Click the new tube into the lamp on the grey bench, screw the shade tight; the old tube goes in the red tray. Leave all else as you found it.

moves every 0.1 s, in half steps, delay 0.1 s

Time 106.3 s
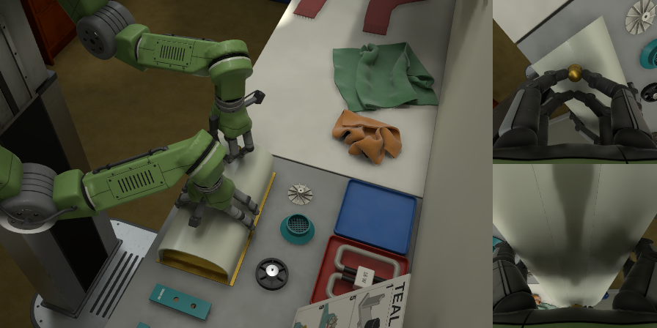C550 R490718400507597522405500531126t518415639i518584639m482582641r482417640e411668370 L496702429500600500545500411016t518516647i518484646m482492643r482506643e429649467

L494500518500618500500t500492497m500499500r500501500e490504503
L499500519500614500500e494502501
L501500513500592500500t500491497i500511496m500501500r500499500e496500499
L501500508501562498500t500490496i500513495m500503499r500497499
L499500504500532500500t500490496
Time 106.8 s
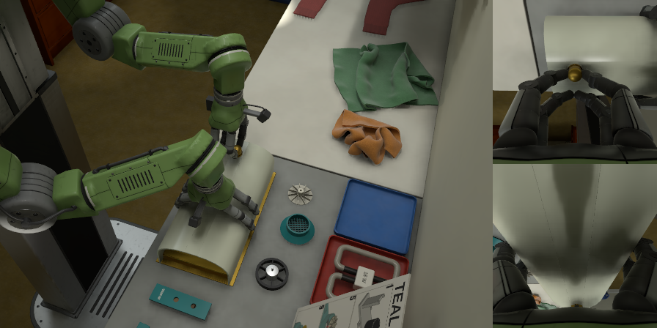C550 R490718400507597522405500531126t518415639i518584639m482582641r482417640e411669370 L496702433500600499456499410017t519515647i518483646m482492643r482507643e427650467

hold
hold
hold
L497498500501496498500t500496499i500507498m500501500r500499500
Rt501526509i499457510m499431505r499576504 L497498500501490498500t499500500i500501500m500501500r500499500
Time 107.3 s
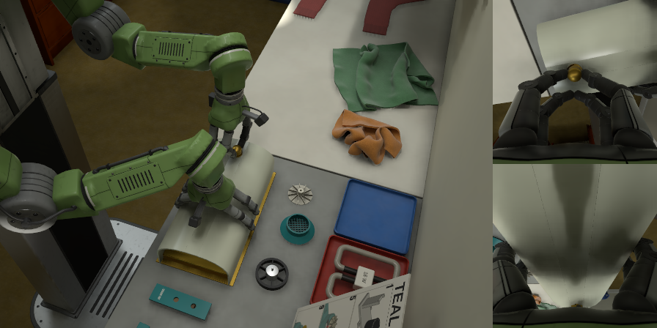C550 R490718400507597522405500531126t518415639i518584639m482582641r482417640e411669370 L496702434500600499449499414017t519516647i518483646m482492643r482506643e427650467

L496498499500478500500t500501500i500499500m500499500r500501500
L496498495500460500500t500501500i500498500m500498500r500502500
L495498489500428500500t500501500i500498500m500497500r500503500
L496500485500398500500t500502499i500497500m500497500r500503500
L500500483500380500500t500505499i500496500m500492502r500509502
